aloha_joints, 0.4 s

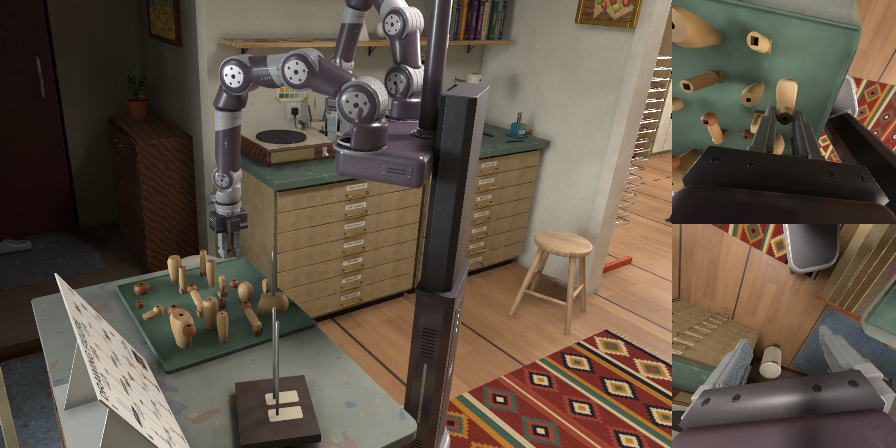R joints 20 11 22 129 0 17 -20, 306 -279 358, 0 0 -100, 0 100 0, 94. L joints 6 67 19 91 4 3 135, 419 223 108, 1 0 -100, -58 -82 0, 24. Torso joints 976. Base. Camera -376 1427 799, 34 -86 -39, -92 -38 4
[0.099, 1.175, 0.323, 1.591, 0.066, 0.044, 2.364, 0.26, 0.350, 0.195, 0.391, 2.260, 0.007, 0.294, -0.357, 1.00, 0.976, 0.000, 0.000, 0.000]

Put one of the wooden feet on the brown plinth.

[0.334, 0.973, 0.342, 1.772, 0.057, 0.052, 1.828, 0.21, 0.351, 0.195, 0.391, 2.259, 0.007, 0.295, -0.357, 1.00, 0.976, 0.000, 0.000, 0.000]
